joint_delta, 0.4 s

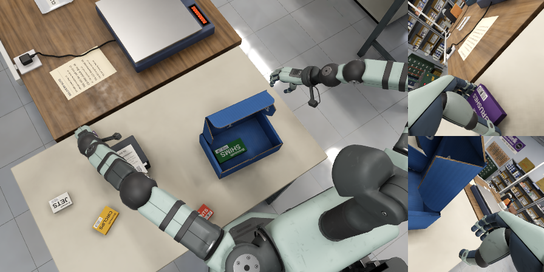R joints 134 57 32 117 18 3 -71, 512 -208 129, 14 10 -98, 79 58 18, 38, tips 12 14 104, 18 65 105, 3 65 105, -10 65 102. L joints 101 30 9 50 3 -15 -23, 664 441 12, -1 0 -100, -98 -20 1, 73, tips 12 6 104, 17 -84 106, 3 -75 105, -11 -76 102. Torso joints 744. Base. Camera 91 327 1210, 32 -19 -93, -45 -89 3

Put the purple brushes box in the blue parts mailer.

R499499500499500500500501t500500500i500500500m500500500r500500500 L497499501496500497501480t500486502i500503501m500505500r500502500 B500500500
